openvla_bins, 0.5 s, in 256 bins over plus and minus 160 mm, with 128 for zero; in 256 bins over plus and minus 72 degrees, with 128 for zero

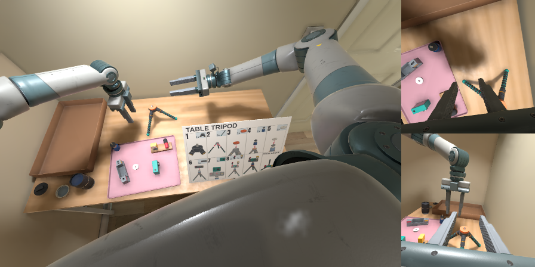R -131 -214 748, -99 16 7, -10 -87 48, 57. L -342 -90 788, -1 48 88, 0 -88 48, 53. Base. Camera 1611, 0 -49 -87

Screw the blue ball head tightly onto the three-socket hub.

98 161 182 128 128 128 113 64 197 132 129 116 107 105 128 128 128
